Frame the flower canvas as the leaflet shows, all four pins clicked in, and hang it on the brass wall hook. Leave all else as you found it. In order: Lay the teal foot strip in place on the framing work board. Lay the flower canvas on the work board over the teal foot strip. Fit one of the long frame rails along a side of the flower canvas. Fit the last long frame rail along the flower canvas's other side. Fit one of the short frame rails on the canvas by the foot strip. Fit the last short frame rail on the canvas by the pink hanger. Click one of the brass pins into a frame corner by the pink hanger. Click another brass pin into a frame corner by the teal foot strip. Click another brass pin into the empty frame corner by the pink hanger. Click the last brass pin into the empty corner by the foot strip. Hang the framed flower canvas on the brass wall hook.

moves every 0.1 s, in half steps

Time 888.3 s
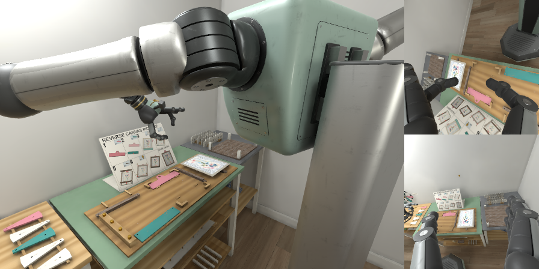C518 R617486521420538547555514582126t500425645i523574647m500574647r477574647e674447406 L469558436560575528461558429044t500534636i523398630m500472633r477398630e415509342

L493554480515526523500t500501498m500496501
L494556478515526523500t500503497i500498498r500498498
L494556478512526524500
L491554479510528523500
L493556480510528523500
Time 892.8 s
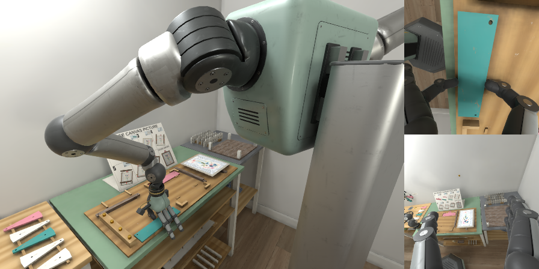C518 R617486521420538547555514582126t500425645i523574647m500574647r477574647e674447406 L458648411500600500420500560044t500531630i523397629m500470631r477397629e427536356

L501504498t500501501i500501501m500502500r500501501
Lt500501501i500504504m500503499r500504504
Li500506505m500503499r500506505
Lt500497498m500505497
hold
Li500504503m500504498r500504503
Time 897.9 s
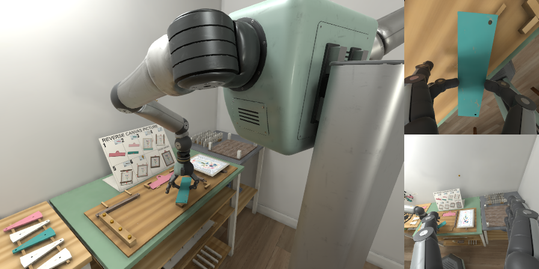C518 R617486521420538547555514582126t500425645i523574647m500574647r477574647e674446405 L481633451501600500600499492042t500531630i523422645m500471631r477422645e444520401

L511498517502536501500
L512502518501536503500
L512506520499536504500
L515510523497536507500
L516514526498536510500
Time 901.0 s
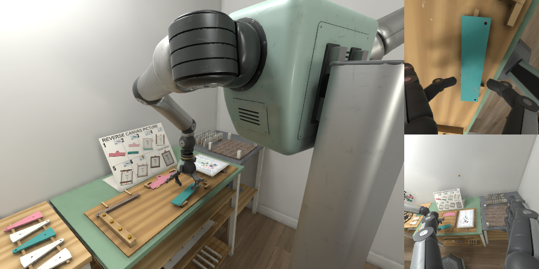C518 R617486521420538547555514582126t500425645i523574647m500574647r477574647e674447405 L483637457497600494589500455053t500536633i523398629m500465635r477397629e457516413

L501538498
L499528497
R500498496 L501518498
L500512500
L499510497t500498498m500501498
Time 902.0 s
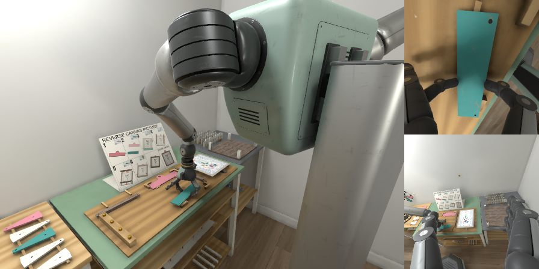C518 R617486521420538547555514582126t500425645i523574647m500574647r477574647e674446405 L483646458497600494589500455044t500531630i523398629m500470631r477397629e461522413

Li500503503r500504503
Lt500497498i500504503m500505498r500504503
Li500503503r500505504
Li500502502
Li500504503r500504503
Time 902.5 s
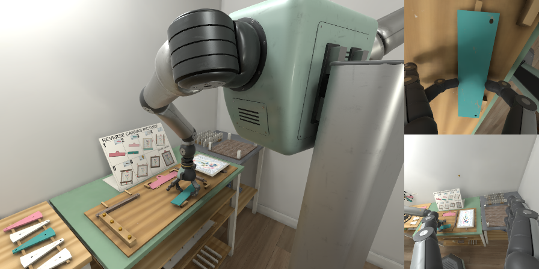C518 R617486521420538547555514582126t500425645i523574647m500574647r477574647e674447405 L483646458497600494589500455044t500532629i523402633m500471630r477404634e461522413

Li500502501
L499492497
L499480497
L499472497t500496499i500495496m500506499r500501501
L499468497t500495499i500495496
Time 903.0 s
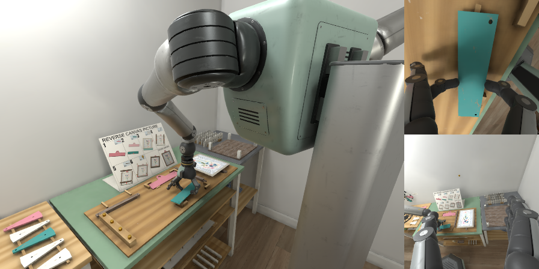C518 R617486521420538547555514582126t500425645i523574647m500574647r477574647e674447405 L483643458497600494589500455043t500532629i523408638m500471630r477406636e460520413

L501456496t500494498i500496497m500508498r500503502
L503446499501504498500t500494498i500498498m500509497r500504502
L510452506500514500500t500493498m500510496r500504503
L520472514499522502500i500499499m500511496r500504502
L526504517500522504500t500492497i500499499m500512495r500504502
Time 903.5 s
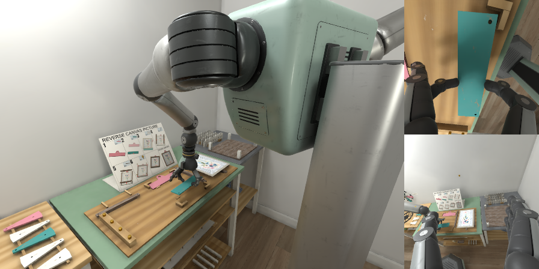C518 R617486521420538547555514582126t500425645i523574647m500574647r477574647e674447405 L485632459496600495585500447042t500531629i523409639m500471631r477411639e458512415

L518530514503518510500m500513495r500504502e553512525
L512538507506512513500t500491497i500498499m500514495r500504502e550518520
L507534503506506511500
L503520499504502506500t500490497i500499499m500516494r500504503
L499506497t500490496m500516493r500504502
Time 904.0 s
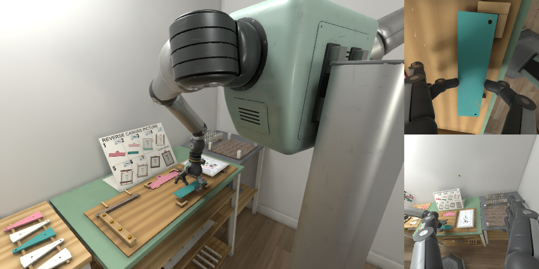C518 R617486521420538547555514582126t500425645i523574647m500574647r477574647e674446405 L488640462488599499579509439042t500531630i523409639m500471631r477416642e468516418

Lt500489496i500502501m500517493r500505503
Li500504503
Li500505503r500503501
hold
Li500501500
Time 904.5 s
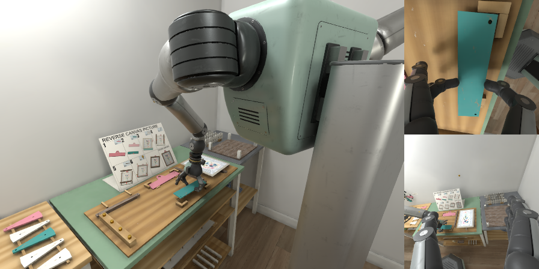C518 R617486521420538547555514582126t500425645i523574647m500574647r477574647e674446405 L488640462487599499579509439042t500531630i523415642m500471631r477422645e468516419

L501496498i500501501
Li500503501
hold
Li500500499
Li500502501
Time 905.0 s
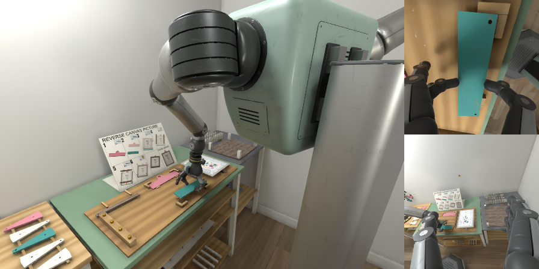C518 R617486521420538547555514582126t500425645i523574647m500574647r477574647e674446405 L489640462487599499579509439042t500531630i523418643m500471631r477422645e468516419

L499504497i500504502
L500514496502500501500
L500520496
L499522497502500501500
L501518498
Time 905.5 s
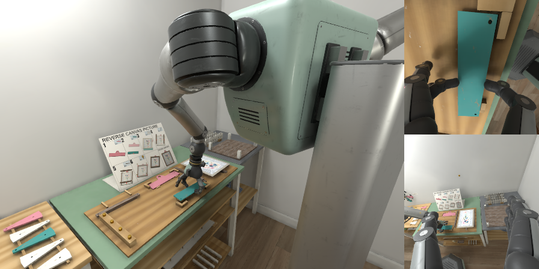C518 R617486521420538547555514582126t500425645i523574647m500574647r477574647e674446405 L489644462487599500579510439042t500531630i523421645m500471631r477422645e470519418

L503506503502500501500
L505500504
L503502499505500498500
L503504499506500496500
L501504498507500494500
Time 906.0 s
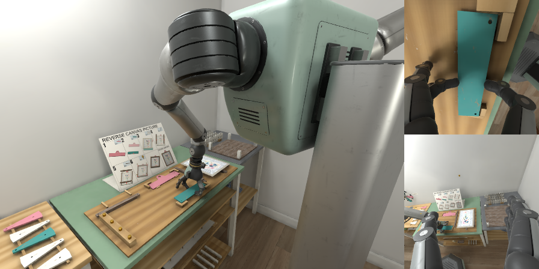C518 R617486521420538547555514582126t500425645i523574647m500574647r477574647e674446405 L489646463488599502579511439042t500531630i523421645m500471631r477422645e469520418

L501504498507500494500
L501504498506500496500
L501502496505500498500
L505500493e499496502
L506500491
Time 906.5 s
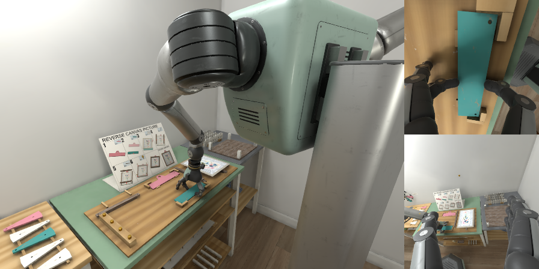C518 R617486521420538547555514582126t500425645i523574647m500574647r477574647e674447405 L489647462491599507579511440042t500531630i523421645m500471631r477422645e466520416

hold
Lt500495498m500509497
Lt500501500m500501500
Lm500499500
Lt500502500
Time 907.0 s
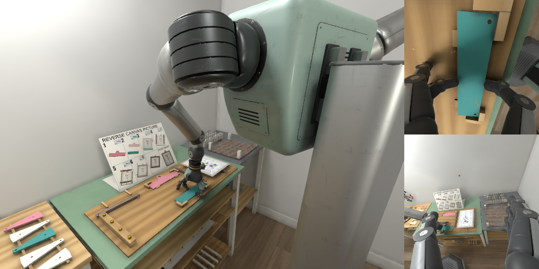C518 R617486521420538547555514582126t500425645i523574647m500574647r477574647e674447405 L490647462491599507579511440043t500531630i523421645m500470632r477422645e466520416

L499498497
Lt500503500i500498499m500499499r500498499
Lt500505503i500488493m500495503r500488494
Lt500504502i500486492m500496503r500486492
Lt500503502i500486492r500483490
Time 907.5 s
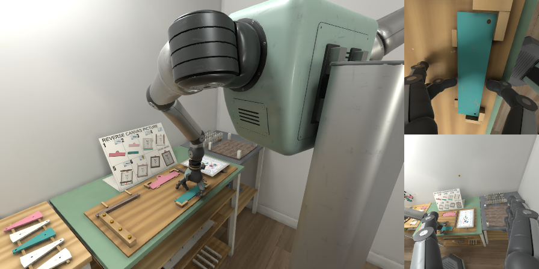C518 R617486521420538547555514582126t500425645i523574647m500574647r477574647e674447405 L490647462491599507579511440051t500535631i523413640m500466634r477413640e466520416

Li500488491r500486490
L499492497501500498500i500490492r500490492
L499480497i500495496r500494495
L499468497497500497500
L499456497492500493500i500496496
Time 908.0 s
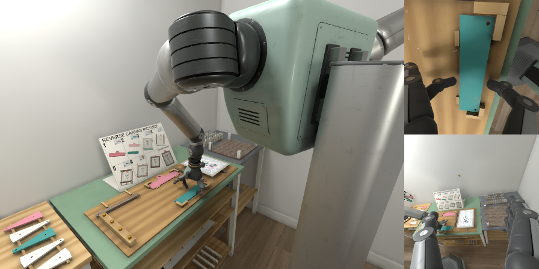C518 R617486521420538547555514582126t500425645i523574647m500574647r477574647e674447405 L490644462493600506579509440053t500536632i523401632m500465634r477398630e464517416

L498454499491500490500i500496497
L498460499493500491500i500497497
L499472497494500493500
hold
hold
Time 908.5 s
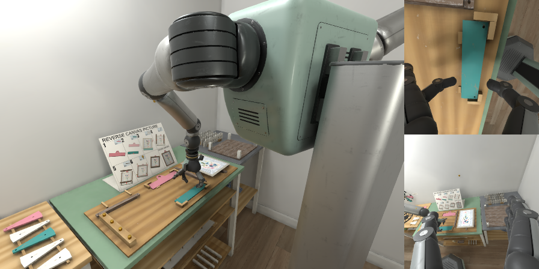C518 R617486521420538547555514582126t500425645i523574647m500574647r477574647e674447405 L489635462499600500580501439053t500536632i523398629m500465634r477398629e460511416

hold
L501482496506500500500
L500464496514500501500
L498444495521500502500
L498430493525500501500
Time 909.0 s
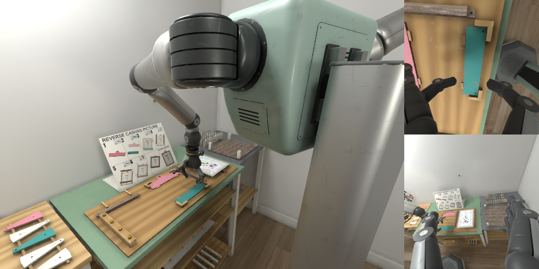C518 R617486521420538547555514582126t500425645i523574647m500574647r477574647e674447405 L489626462498599512579509440053t500536632i523397629m500465634r477398629e454505414

L500418496532500502500
L502410494535500503500
L502408494535500503500
L500408494535502503500
L500410496535502503500
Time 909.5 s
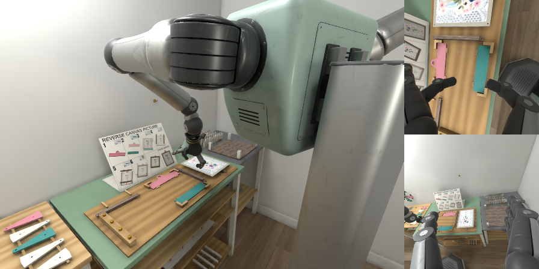C518 R617486521420538547555514582126t500425645i523574647m500574647r477574647e674447405 L490602462496590543578530445053t500536632i523397629m500465634r477398629e441490405

L500410496533500502500
L498410495533500502500
L500412496535500503500
L500416494533500502500
L500424496529500503500
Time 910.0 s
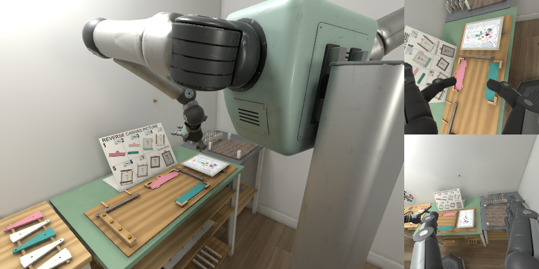C518 R617486521420538547555514582126t500425645i523574647m500574647r477574647e674447405 L490578461494572569577547458053t500536632i523397629m500466634r477398629e434480395

L499442497523500502500
L501460498516500502500
L499478497510500502500
L499492497504500500500
hold
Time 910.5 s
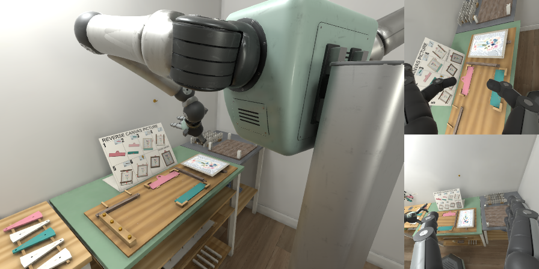C518 R617486521420538547555514582126t500425645i523574647m500574647r477574647e674447405 L490570462493565576577552463053t500536632i523397629m500466634r477398629e431478392

hold
hold
hold
B499504500
B495514500
L498498495 B489528501
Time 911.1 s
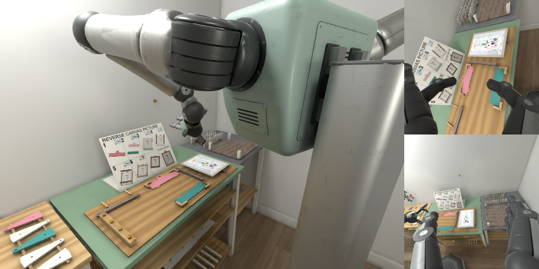C518 R615487519420538547555515582126t500425645i523574647m500574647r477574647e672447403 L488571460493565576577552463053t500536632i523397629m500466634r477398629e429478390

B484541501
B482550501
B481553501
B481552501
B484544501
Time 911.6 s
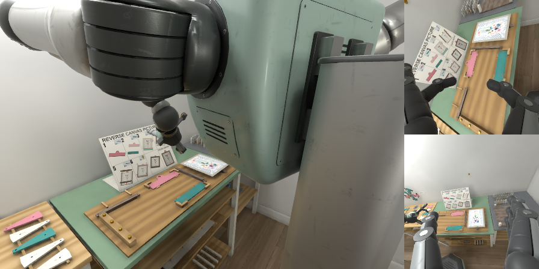C518 R595485493420538547555513582126t500425645i523574647m500574647r477574647e656446382 L468570434493564576577552464053t500536632i523397629m500466634r477398629e413478367

B488534501
B493519500
hold
hold
hold
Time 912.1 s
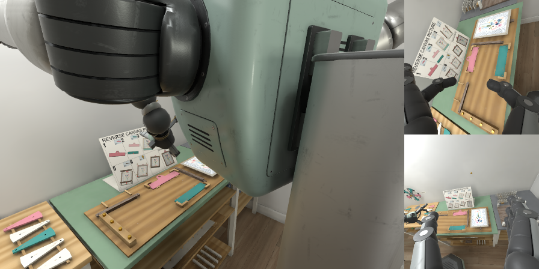C518 R592487490420538547555514582126t500425645i523574647m500574647r477574647e649447374 L465571430493565576577552463053t500536632i523397629m500466634r477398629e407478359

hold
hold
hold
hold
hold
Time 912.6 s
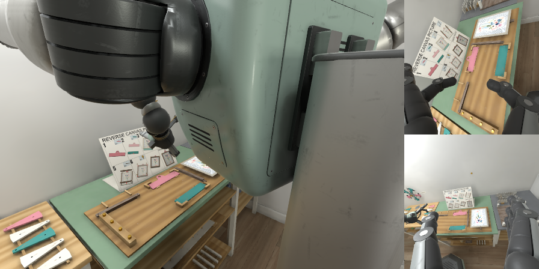C518 R591486488420538547555514582126t500425645i523574647m500574647r477574647e649447374 L464570429492564576577552464053t500536632i523397629m500466634r477398629e406478359

hold
hold
R494512498502506501500t500502500i500498500m500498500r500498500
R484524496503514499500t500506500i500494500m500494500r500494500
R473542498503522499500t500509500i500491500m500491500r500491500
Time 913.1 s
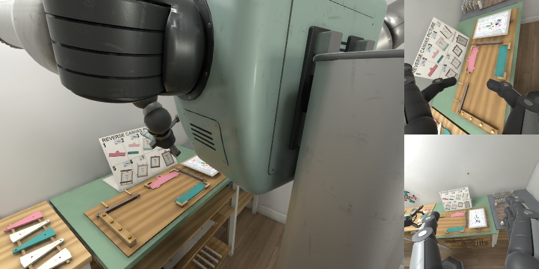C518 R590490490424538553561513579123t500429645i523569647m500569647r477569647e649446373 L465571429492565576577552463053t500536632i523397629m500466634r477398629e407478359

R467558502503528499500t500511500i500490500m500490500r500490500
R462576504503532497500t500510500i500490500m500490500r500490500
R458588507502534494500t500508500i500489500m500489500r500489500
R456590508500532489500t500506499i500489499m500489499r500489499
R453592505499530487500t500506499i500489499m500489499r500489499
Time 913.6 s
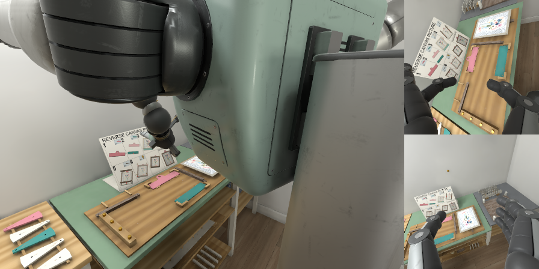C518 R579513493444541572581508558094t500441645i523553647m500553647r477553647e649446379 L465571429492565576577552463053t500536632i523397629m500466634r477398629e407478359

R452590503497526486500t500506500i500490500m500490500r500490500
R450592502496522483500t500507499i500489500m500489500r500489500
R451590504497516481500t500508499i500489500m500489500r500489500
R451588504495514481500t500510500i500488500m500488500r500488500
R449590504494510478500t500510500i500488500m500488500r500488500
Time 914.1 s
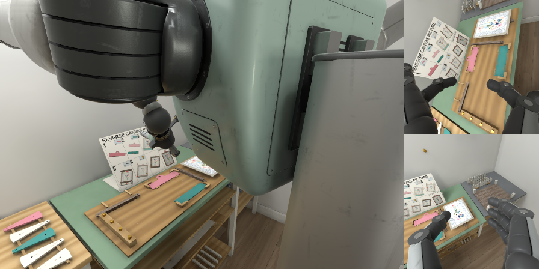C518 R566539495464551578590496544068t500451645i523537646m500537646r477537646e648456404 L465571429492565576577552463053t500536632i523397629m500466634r477398629e407478359

R450588502494506478500t500510500i500488500m500488500r500488500
R448590501494504476500t500510500i500488500m500488500r500488500
R448588501495500474500t500510500i500488500m500488500r500488500
R451586500493498474500t500511500i500495500m500495500r500495500
R449586499493496474500t500512500i500495500m500495500r500495500
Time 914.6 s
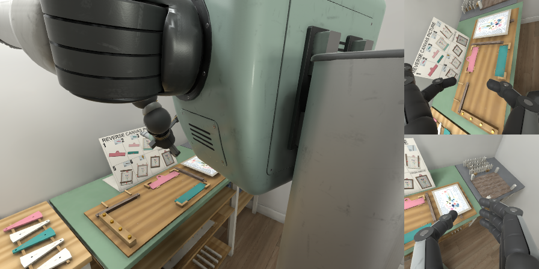C518 R552564496478563575587478544040t500465645i523522647m500522647r477522647e644495426 L465571429492565576577552463053t500536632i523397629m500466634r477398629e407478359

R445586498494492472500t500512500
R444586495495490470500t500512500i500498500m500498500r500498500e425634533
R446578494496490473500t500510497i500494498m500494498r500494498e426574542
R453568494497490475500t500501500i500499500m500499500r500499500e429526550
R458564497497490475500t500501500i500501500m500501500r500501500e432506553
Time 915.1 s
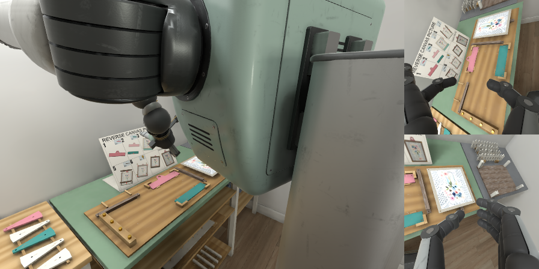C518 R539586496489570571575459552023t500477644i523518646m500518646r477518646e627522437 L465571429492565576577552463053t500536632i523397629m500466634r477398629e407478359

R455572495496486473500t500508499i500498500m500498500r500498500e419502554
R450578496495484470500t500499501i500502501m500502501r500502501e405502555
R452578496495484468500t500500501e399502550
R451578494497482469500t500498501e393502542
R452576492498480467500i500501500m500501500r500501500e387502535
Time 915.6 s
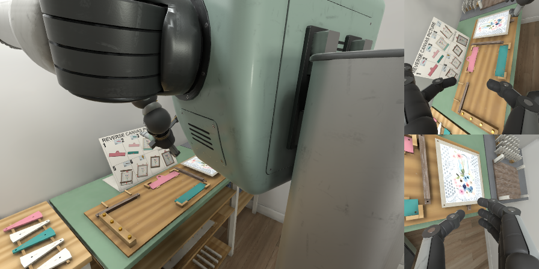C518 R526608496499574567551443564024t500478645i523520647m500520647r477520647e602523450 L465571429492565576577552463053t500536632i523397629m500466634r477398629e407478359

R456570491497482469500e384500528
R455568493499482470500e379500519
R458566492499482470500e379502508
R462560494500482472500e380502498
R465550495501484477500e394504491
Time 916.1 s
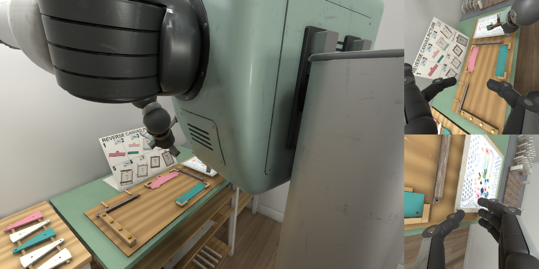C518 R515626495508573567522433571024t500478645i523520647m500520647r477520647e570523454 L465571429492565576577552463053t500536632i523397629m500466634r477398629e407478359

R472540494499488480500e415506486
R483526495499492487500e439504487
R493512495500496494500
hold
hold
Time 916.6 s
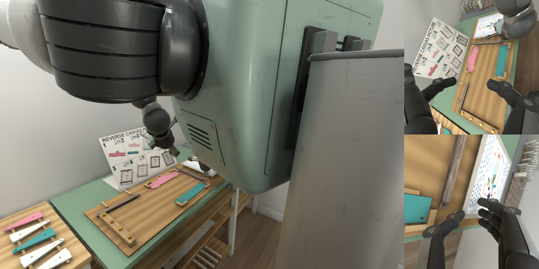C518 R511631495511573568512431572024t500478645i523520647m500520647r477520647e557524452 L465571429493565576577552463053t500536632i523397629m500466634r477398629e407478359

hold
L501498498
hold
hold
R501496496
hold
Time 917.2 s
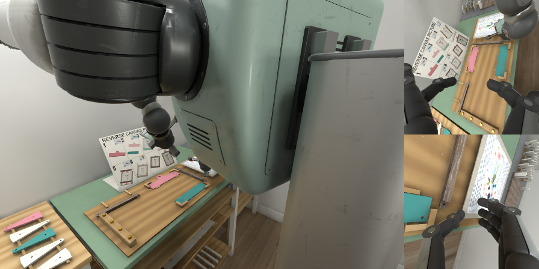C518 R511631494511573568512432572024t500478645i523520647m500520647r477520647e557524452 L465571429492565576577552463053t500536632i523397629m500466634r477398629e407478359

hold
R503512503
R505526510e480506492
R506534513500498500500e471504491
R505532515500498500500e474508490
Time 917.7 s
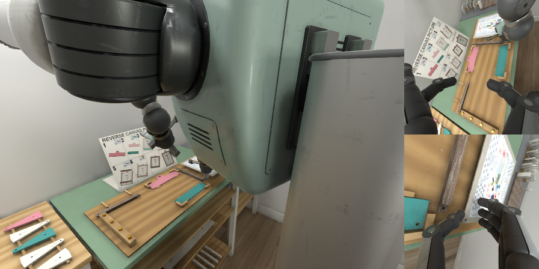C518 R512637497511573568512431572024t500478645i523520647m500520647r477520647e554524451 L465571429492565576577552463053t500536632i523397629m500466634r477398629e407478359

R506528513e477510489
R504518512e478504491
R505510515
R504504517
R504500517
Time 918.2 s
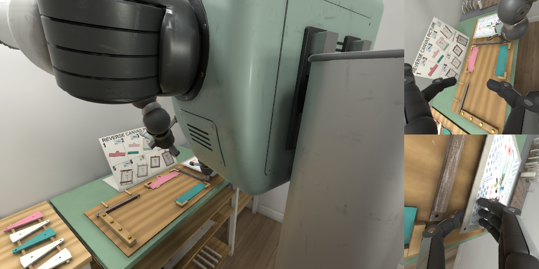C518 R513642502511573568512432572024t500478645i523520647m500520647r477520647e550526449 L465571429493565576577552463053t500536632i523397629m500466634r477398629e407478359

R504500517
R503498510
hold
hold
Rt500502500i500498500m500498500r500498500
Rt500505500i500495500m500495500r500495500
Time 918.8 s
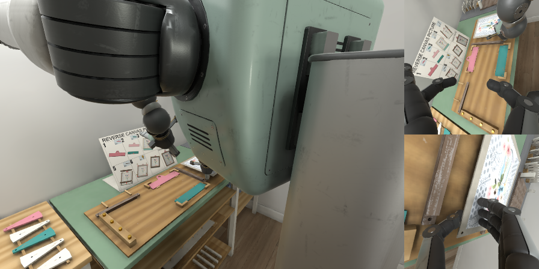C518 R513642504511573568512432572023t500479645i523519647m500519647r477519647e550526449 L465571429493565576577552463053t500536632i523397629m500466634r477398629e407478359

Rt500505500i500495500m500495500r500495500
R501498498t500505500i500495500m500495500r500495500
Rt500503500i500495500m500495500r500495500
Rt500500499i500499500m500499500r500498500
Rt500517493i500492497m500492497r500492497
Rt500532482i500484493m500484493r500484493
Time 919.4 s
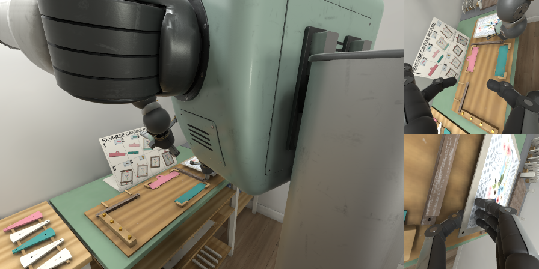C518 R513642504511573568512431572015t500482645i523515647m500515647r477515647e550526449 L465571429493565576577552463053t500536632i523397629m500466634r477398629e407478359

Rt500542471i500477488m500477488r500477488
Rt500539473r500476488
Rt500536475i500476488m500476488
Rt500533477i500475488m500475488
Rr500476488
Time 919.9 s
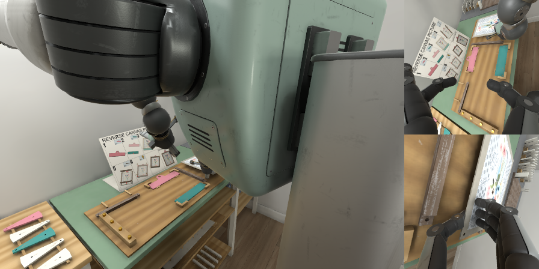C518 R513640504511569571512428568008t500489642i523515646m500515646r477514646e549526449 L465570429492564576577552463053t500536632i523397629m500466634r477398629e407478359

R501506496e495492502
R503492499
R502474501
R504460501t500531479
R503454503t500530480i500475488r500480490
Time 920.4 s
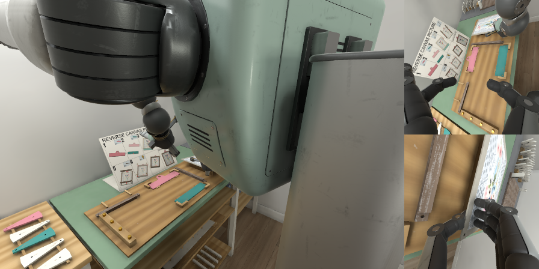C518 R513635505511570571513428569003t500490641i523514645m500511645r477508644e550521451 L465571429493565576577552463053t500536632i523397629m500466634r477398629e407478359

R502448505m500479490r500484493
R502446505m500481491r500488494
R502444505
R502444505t500531479i500480491m500484492r500489495
R503442510t500532479i500480491m500483492r500487495
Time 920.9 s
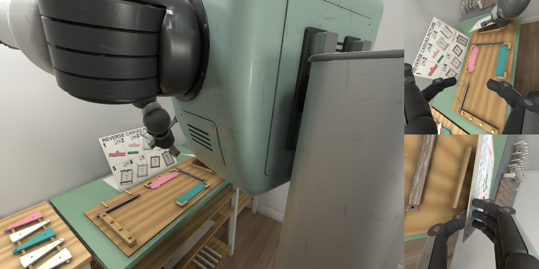C518 R514621507510572569512430571000t500491642i523509644m500508644r477506643e555510456 L465571429493565576577552463053t500536632i523397629m500466634r477398629e407478359

R504440517
R505434526m500482491r500485493
R507430531t500529480i500479490
R507430533
R507430531
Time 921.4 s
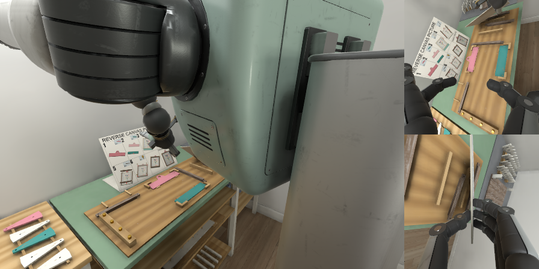C518 R515603515511573568512431572000t500494641i523509645m500508644r477507644e561497459 L465571429493565576577552463053t500536632i523397629m500466634r477398629e407478359

R505428530e512454503
R507426531t500527481i500479489m500481490r500483492e504444500
R507416533e499436497
R505406532e500432494
R505404530t500525483i500480489m500480489r500480489e497430490
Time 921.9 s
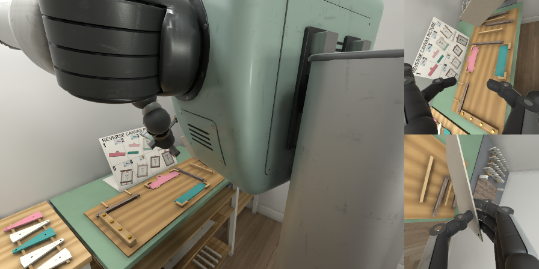C518 R517582524510573567512432572000t500495640i523508645m500508645r477509645e564481458 L465571429492565576577552463053t500536632i523397629m500466634r477398629e407478359

R507416526e494436487
R505432521e490450487
R504452512501500498500e491468490
R502472505e491484494
Rt500524485
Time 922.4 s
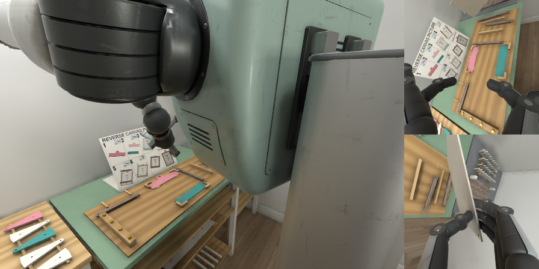C518 R518566529511573567511432572000t500495640i523508645m500508645r477508645e564468455 L465571429493565576577552463053t500536632i523397629m500466634r477398629e407478359

hold
R501498498
R502496494
R512494481
R523490464e531500503
